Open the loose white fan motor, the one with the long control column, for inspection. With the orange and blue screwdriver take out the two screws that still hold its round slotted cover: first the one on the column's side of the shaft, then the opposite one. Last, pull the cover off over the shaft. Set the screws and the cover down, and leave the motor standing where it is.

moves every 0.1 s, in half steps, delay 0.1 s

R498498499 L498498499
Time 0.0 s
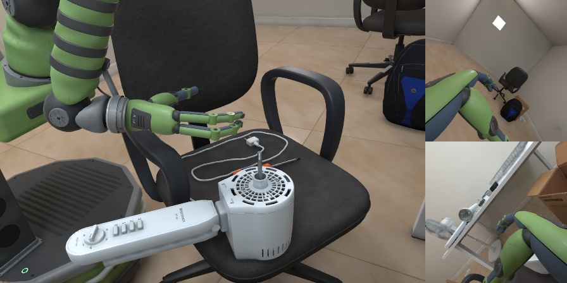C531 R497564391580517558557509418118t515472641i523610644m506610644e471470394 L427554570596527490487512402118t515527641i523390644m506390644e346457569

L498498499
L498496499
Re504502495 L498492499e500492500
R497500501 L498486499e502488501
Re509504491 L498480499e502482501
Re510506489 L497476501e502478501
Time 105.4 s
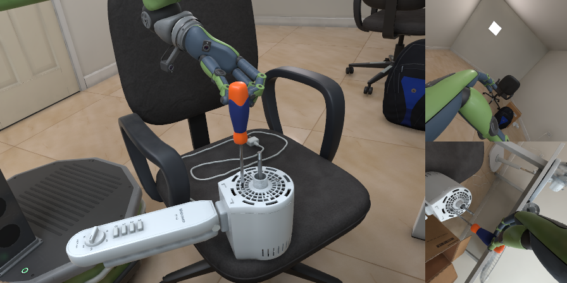C531 R502553378510521403595529515022t523548645i522587645m505583646e486443396 L427492570596527490487512402118t515527641i523390644m506390644e346395570

R475514479502424505500e484502474
R477514475502420505500e481502471
R479512474501418507500e477502469
R480512472501416507500e480504472
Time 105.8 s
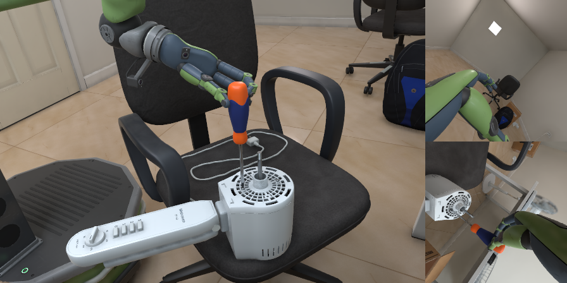C531 R501553375547520414582528551021t524549645i522587645m505583646e483443392 L427492570596527490487512402118t515527641i523390644m506390644e346395569

R485512472499416506500e482504473
R488512470499414506500
R493512470499414506500
R495512469498414508500
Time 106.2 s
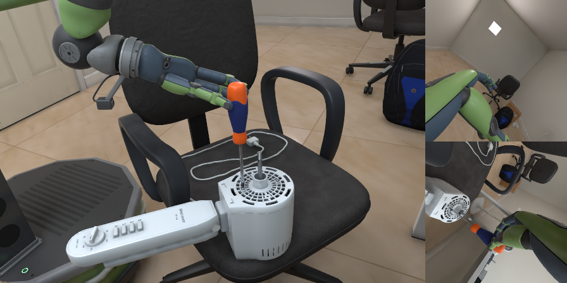C531 R502553372579520442552528581021t524549645i522587645m505582646e480444387 L427491570596527490487512402118t515527641i523390644m506390644e346395570

R497512470496414507500
R501512471496416507500
R505512471496416505500
R510512474496416505500
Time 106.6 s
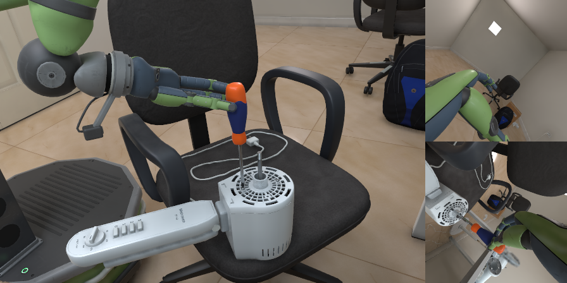C531 R503553370595520477516529594021t525549645i521587645m505582646e478447384 L427491570596527490487512402118t515527641i523390644m506390644e346395570

R514512476496414505500e486536482
R517512479496418505500e484540479
R510512485494440504500
hold
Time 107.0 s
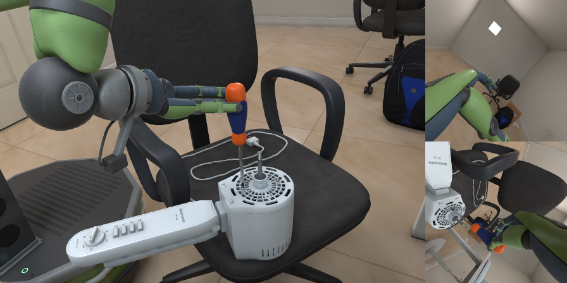C531 R506553368594521525469529591021t525549645i521587645m505582646e477452382 L427491570596527490487512402118t515527641i523390644m506390644e346395569

hold
R498512499495494502500
hold
hold
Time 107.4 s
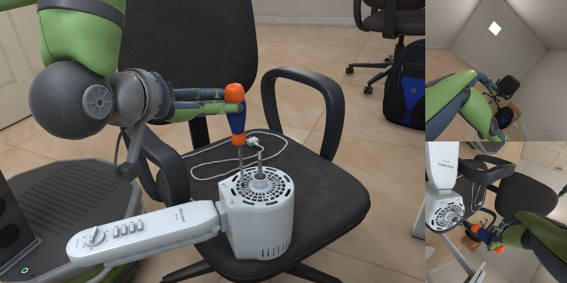C531 R507553368592521534461529587021t525549645i521587645m504582646e476454381 L427491570596527490487512402118t515527641i523390644m506390644e346395569

hold
R500508504495502502500
R501504507496506500500
R500500509496510500500
R499494511496514500500
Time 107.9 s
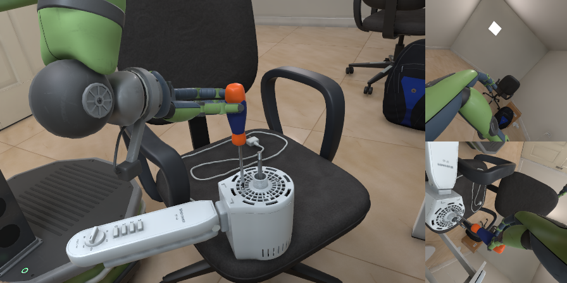C531 R507553368592522533462529588021t525549645i522587645m505582646e476453381 L427491570596527490487512402118t515527641i523390644m506390644e346395569

R498488508
R498482508496510500500
R493480510497532501500
R486482515496560503500
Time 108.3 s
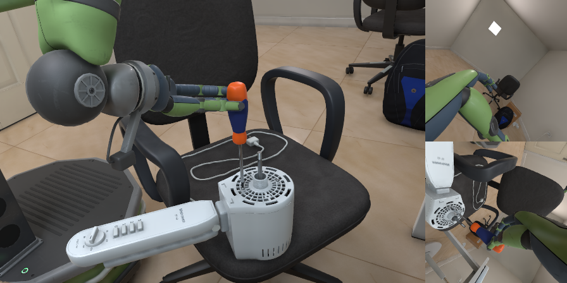C531 R507552369594522527467530590021t527549644i523588645m506582646e477450382 L428491569596527490487512402118t515527641i523390644m506390644e346395569

R481488524499590502500
R480494532499608502500
R481498535500614500500
R485500535501614503500
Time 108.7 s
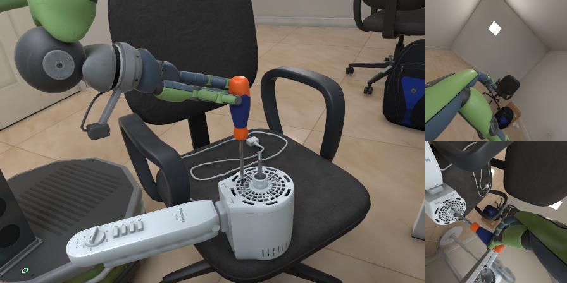C531 R506550370597523487506531595021t527549644i523588645m506582646e477441384 L427491570596527490487512402118t515527641i523390644m506390644e346395569

R488500534501610503500e511480519
R493498532501604503500e513488520
R497498530500600500500e518498522
R502498528500596500500e526504533
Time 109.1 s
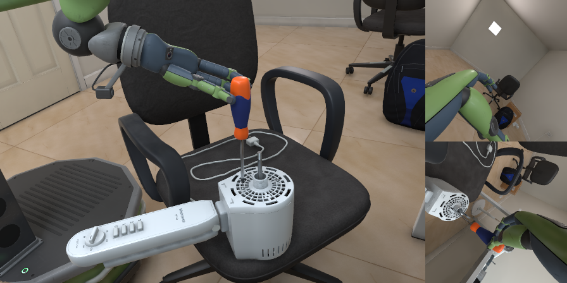C531 R503550372571523434559531574021t527549644i523588645m506582646e478436387 L428491570596527490487512402118t515527641i523390644m506390644e346395569

R507500528500594500500e529508536
R509498527500594500500e529506536
R515500525500594500500e527512536
R518502522500594500500e526516533
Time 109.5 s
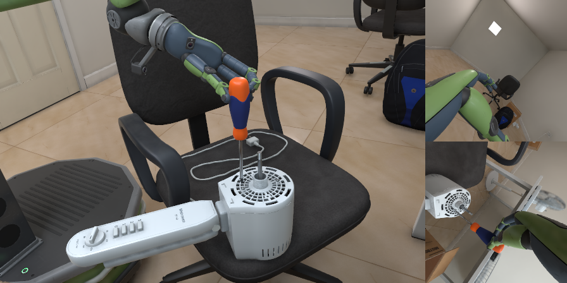C531 R502550375529523407588531535021t527549644i523588645m506582646e482437392 L428491570596527490487512402118t515527641i523390644m506390644e346395569

R515506519501576498500e520520523
R510508512501548498500
R502510505
R499508502
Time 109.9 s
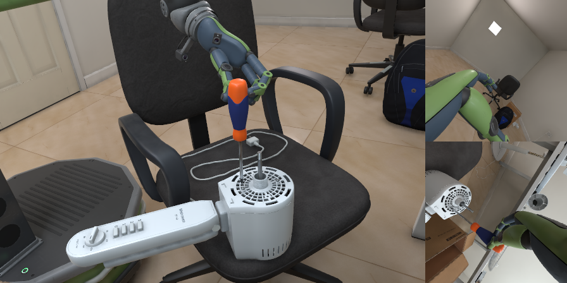C531 R502551378487523404595531495021t527549644i523588645m506582646e486440396 L428491570596527490487512402118t515527641i523390644m506390644e346395569

hold
R498502499
hold
hold
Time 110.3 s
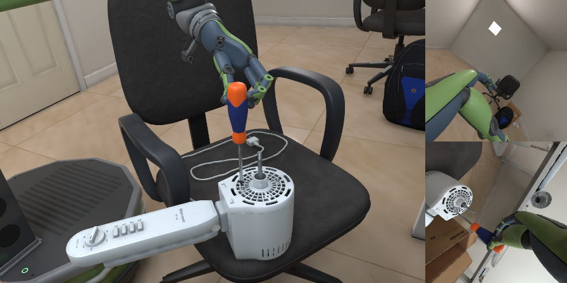C531 R502552378484523404595531492021t527549644i523588645m506582646e486441396 L428491570596527490487512402118t515527641i523390644m506390644e346395569

hold
R498492499
R498488499
R498490499498500499500
R497496496494498499500
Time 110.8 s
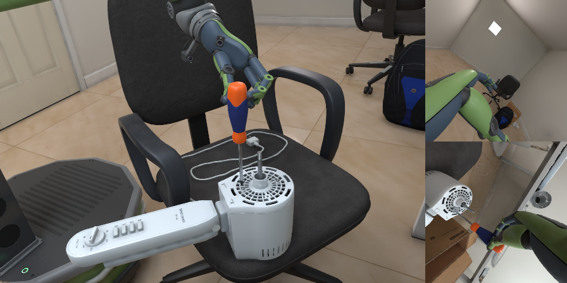C531 R502552378484523404595531492021t527549644i523588645m506582646e486441396 L428491570596527490487512402118t515527641i523390644m506390644e346395569

R497504496
R497508496
R498508499
R497508501
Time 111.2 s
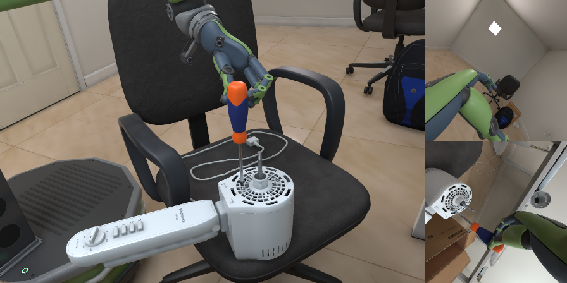C531 R502552378485521403595531492021t527549644i523588645m506582646e487442397 L428491570596527490487512402118t515527641i523390644m506390644e346395569

hold
hold
hold
R497498501
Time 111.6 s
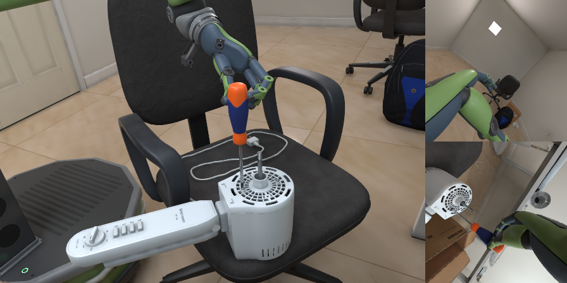C531 R502552378485520403595530492021t526549645i523588645m506582646e487443397 L427491570596527490487512402118t515527641i523390644m506390644e346395569

R497494501
R496494503500500500500
hold
R496498503
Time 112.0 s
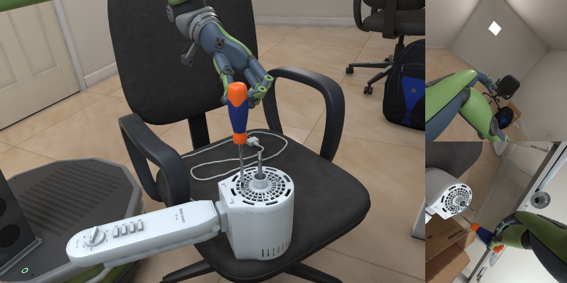C531 R502552378485520403595530492021t527549644i523588645m506583646e487443397 L428491570596527490487512402118t515527641i523390644m506390644e346395569

R497502501
R497506501500498500500
R497506501500496500500
R495508502500488500500e498514495
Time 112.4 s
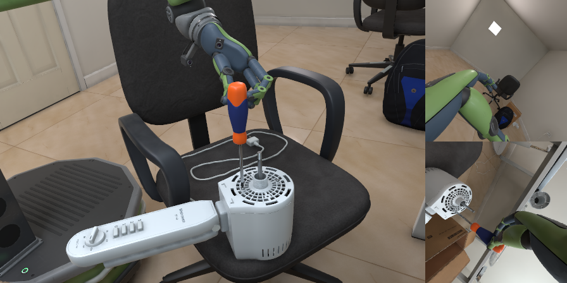C531 R502552378486520403595530492021t527549645i523588645m506582646e487443398 L428491570596527490487512402118t515527641i523390644m506390644e346395569

R491508500500482500500
R487510498499476502500
R486512497501472503500
R484514497501466503500
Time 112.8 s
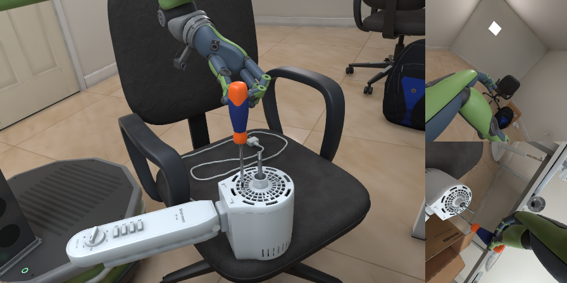C531 R502553378495519402596529501021t525549645i523587645m505583646e487444397 L427491570596527490487512402118t515527641i523390644m506390644e346395570

R481516493501458503500
R478516489501446503500e491512482
R477514484502432505500e486508478
R475514479502424505500e483506472
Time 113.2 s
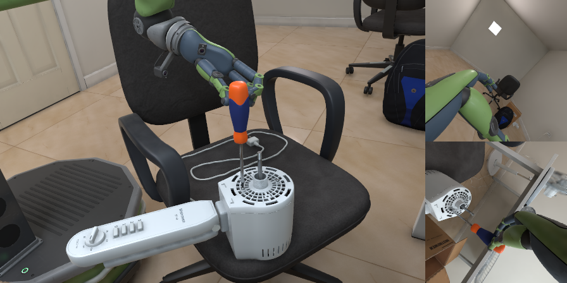C531 R502553377518518403593528523021t524549645i522587645m505583646e487445396 L427492570596527490487512402118t515527641i523390644m506390644e346395570

R477514475501418507500e484506474
R478514472501418507500e484506474
R481512471501416507500e482508473
R484514470499416506500
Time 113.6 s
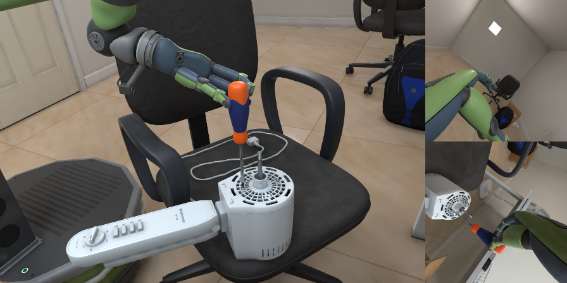C531 R502553375552518417579528555021t524549645i522587645m505583647e484445392 L427492570596527490487512402118t515527641i523390644m506390644e346395570

R488514470499416506500
R491514469498416508500
R495512469496414507500
R499512470496414507500e483520476
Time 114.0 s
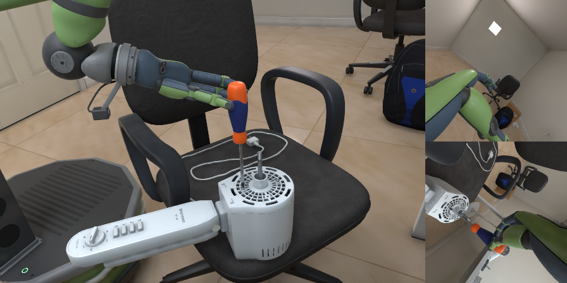C531 R502553372583518447547528584021t524549645i522587645m505583647e482447388 L427491570596527490487512402118t515527641i523390644m506390644e346395570

R502514470496414507500e476518468
R505514471495416506500e476524468
R510514471496416505500e472522466
R513514473494416504500e479534474
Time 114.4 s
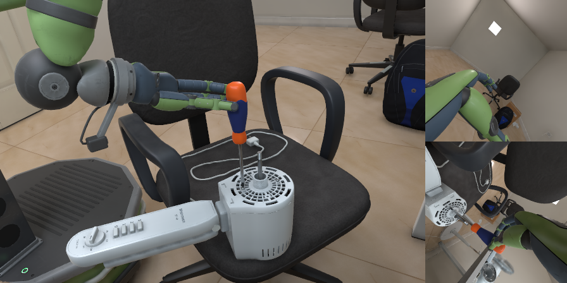C531 R504553370598518494500528596021t524549645i521588645m504583647e478450384 L427491570596527490487512402118t515527641i523390644m506390644e346395569

R514514476494420504500e482538478
R511514483494440504500e487534485
R504514491494464504500
hold
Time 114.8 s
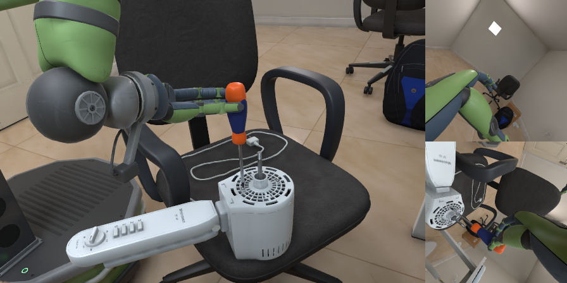C531 R507553369594518530466528590021t524549645i521588645m504583647e475454380 L427491570596527490487512402118t515527641i523390644m506390644e346395570

hold
hold
hold
R498510504495502502500
R500506504495506502500
